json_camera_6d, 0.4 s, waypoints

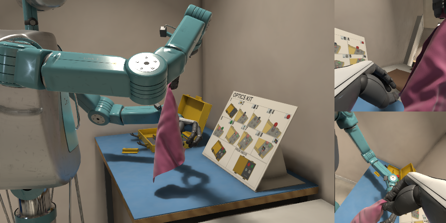R 18 -86 1110, -21 96 17, -7 -19 98, 0, tips 13 39 125, 22 49 125, 5 46 124. L 61 104 1188, -17 63 -76, -92 18 36, 9, tips 16 -36 123, 21 -59 124, 4 -62 124. Base. Camera 480, -3 -98 -19
{"right": {"position": [0.018, -0.086, 1.110], "rotation": [-0.974, -0.197, -0.109, -0.071, -0.188, 0.980], "gripper": 0.000, "thumb": [0.013, 0.039, 0.125], "index": [0.022, 0.049, 0.125], "middle": [0.005, 0.046, 0.124]}, "left": {"position": [0.061, 0.104, 1.188], "rotation": [-0.358, -0.756, -0.548, -0.917, 0.176, 0.357], "gripper": 0.009, "thumb": [0.016, -0.036, 0.123], "index": [0.021, -0.059, 0.124], "middle": [0.004, -0.062, 0.124]}, "base": [0.000, 0.000, 0.000]}

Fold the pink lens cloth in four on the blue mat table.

{"right": {"position": [0.018, -0.086, 1.110], "rotation": [-0.974, -0.197, -0.109, -0.071, -0.189, 0.979], "gripper": 0.000, "thumb": [0.018, 0.067, 0.112], "index": [0.019, 0.030, 0.116], "middle": [0.005, 0.040, 0.120]}, "left": {"position": [0.057, 0.117, 1.173], "rotation": [-0.357, -0.756, -0.549, -0.918, 0.176, 0.355], "gripper": 0.016, "thumb": [0.015, -0.031, 0.124], "index": [0.021, -0.062, 0.126], "middle": [0.004, -0.063, 0.125]}, "base": [0.000, 0.000, 0.000]}
